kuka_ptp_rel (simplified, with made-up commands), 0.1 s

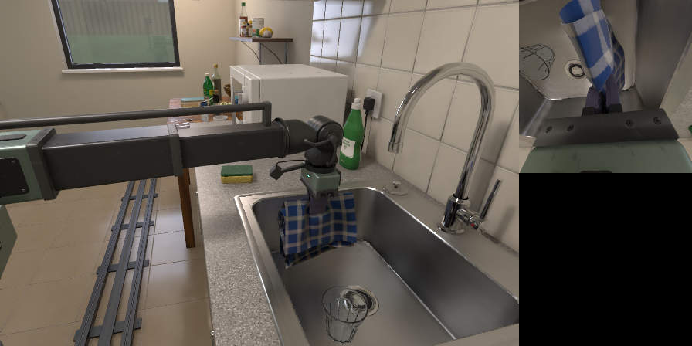R joints 97 182 182 0 -90 5, -43 -758 936, 0 0 -100, 98 -21 0, 7. Torso joints 649. Base. Camera -546 -363 1314, 82 -39 -42, -43 -90 0

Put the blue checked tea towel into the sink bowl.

GRIP(4.8)
SET_torso({t1 -9.9})
